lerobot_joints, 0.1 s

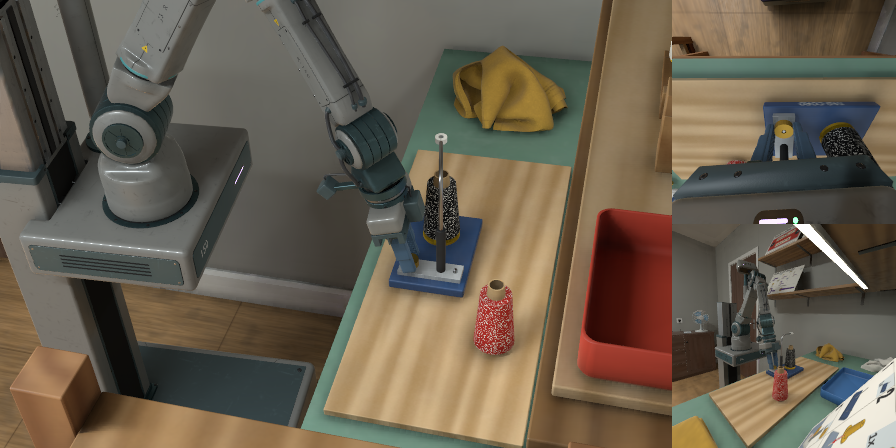R joints -7 25 -27 120 34 27 -46, 525 -112 908, 25 0 -97, -3 100 -1, 25. Torso joints 493. Camera 732 -1211 1945, -21 73 -65, 97 22 -7
{"j1.pos": -7.1, "j2.pos": 24.9, "j3.pos": -26.6, "j4.pos": 119.9, "j5.pos": 33.6, "j6.pos": 27.3, "j7.pos": -46.4, "grip.pos": 23, "t1.pos": 493.1}

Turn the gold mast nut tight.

{"j1.pos": -23.0, "j2.pos": 28.4, "j3.pos": -41.8, "j4.pos": 120.3, "j5.pos": 34.9, "j6.pos": 27.3, "j7.pos": -17.6, "grip.pos": 18, "t1.pos": 493.4}
